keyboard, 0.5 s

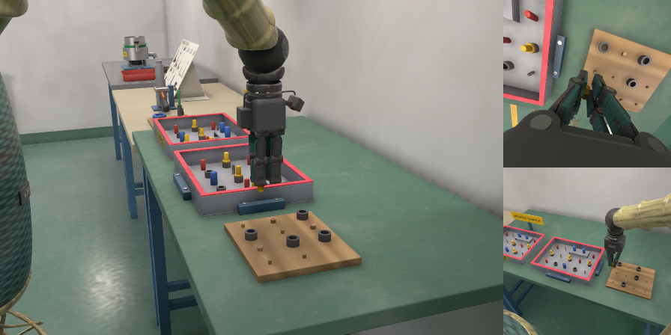R 19 321 936, 0 100 0, 29 0 -96, 11. Camera 428, -1 31 95, 100 2 0

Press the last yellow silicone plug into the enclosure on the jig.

> a51 f1 w104 x3
